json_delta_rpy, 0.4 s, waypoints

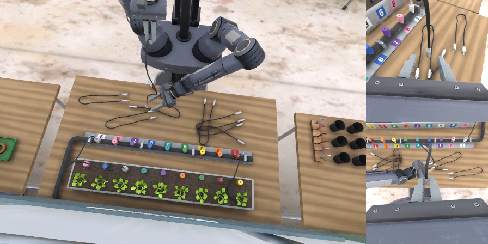R 353 -101 1326, 37 3 -93, 7 -100 0, 11. L 426 -115 926, 32 -77 -55, -92 -38 0, 45. Base. Camera 891 38 1957, -35 1 -94, -10 99 5

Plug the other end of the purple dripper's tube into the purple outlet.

{"right": {"position": {"x": -0.3, "y": -0.1, "z": 0.1}, "grip": 0.00}, "left": {"position": {"x": 10.0, "y": -29.8, "z": -7.4}, "rotation": {"roll": -0.1, "pitch": -0.2, "yaw": 0.5}, "grip": 0.20}}
